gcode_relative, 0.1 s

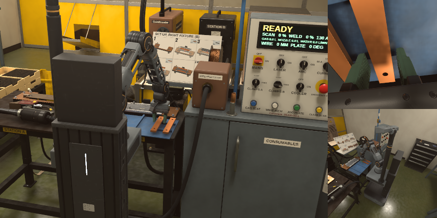R 480 -127 30, 0 0 -100, 2 100 0, 46. Base. Camera -1409 -529 870, 91 18 -37, 21 -98 2

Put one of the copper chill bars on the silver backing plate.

G91 G1 X0.0 Y0.0 Z0.0 A-0.1 B-0.2 C0.0 S45.8
